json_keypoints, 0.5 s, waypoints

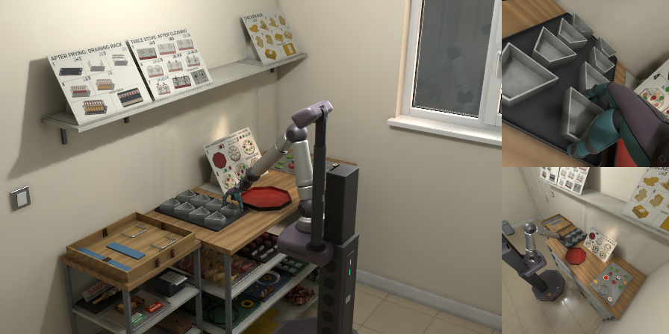R 523 -15 38, 0 0 -100, 100 2 0, 88, tips 15 -5 124, 24 98 125, 6 99 126, -10 40 66, -21 39 60. Base. Camera -1193 2254 1406, 54 -76 -37, -82 -58 0
{"arm": {"points": [523.2, -14.6, 158.1, 469.5, -15.8, 38.0, 577.4, -14.1, 38.2], "thumb": [15.0, -4.5, 124.2], "index": [23.9, 98.2, 125.4], "middle": [6.0, 98.5, 125.5], "ring": [-10.0, 40.2, 66.1], "little": [-21.4, 38.9, 60.0]}, "base": [0.0, 0.0, 0.000]}

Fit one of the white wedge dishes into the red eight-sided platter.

{"arm": {"points": [523.3, -14.8, 158.4, 482.1, -15.8, 38.4, 565.0, -14.4, 38.5], "thumb": [15.0, 10.4, 125.0], "index": [23.1, 89.9, 126.2], "middle": [6.0, 91.2, 125.6], "ring": [-10.1, 40.7, 65.7], "little": [-21.4, 38.9, 59.0]}, "base": [0.1, 0.0, 0.000]}
